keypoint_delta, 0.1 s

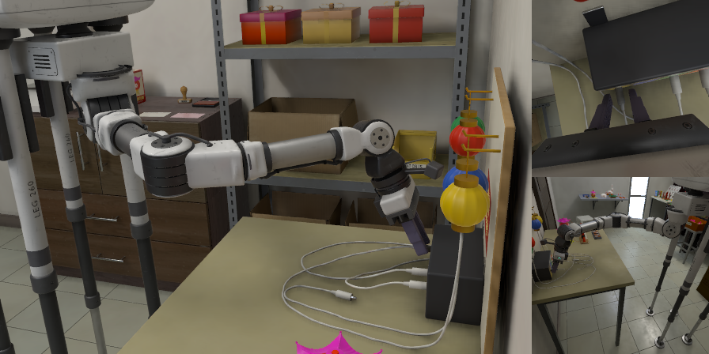R 266 486 941, 41 90 -13, -33 1 -94, 30. Base. Camera 1341, -2 34 94, 100 5 0

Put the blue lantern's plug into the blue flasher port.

R494490501 B500500500
